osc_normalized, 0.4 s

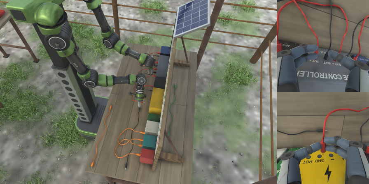R 496 -143 942, -1 10 -100, -11 99 10, 6, tips 0 -12 127, 12 11 130, -12 12 131. L 516 177 942, 6 8 -99, -20 98 7, 24, tips 0 21 130, 12 -20 130, -12 -20 131. Base. Camera 648 -910 2248, -12 55 -83, 98 22 0

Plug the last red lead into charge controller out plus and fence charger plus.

[0.030, 0.180, -0.015, 0.000, 0.000, 0.000, 1.00, 0.000, 0.000, 0.000, 0.000, 0.000, 0.000, 0.000, 0.000, 0.000, -0.131, 0.074, 0.041, -0.122, -0.148, 0.388, 0.62, 0.000, 0.000, 0.000, 0.000, 0.000, 0.000, 0.000, 0.000, 0.000, 0.000, 0.000, 0.000]
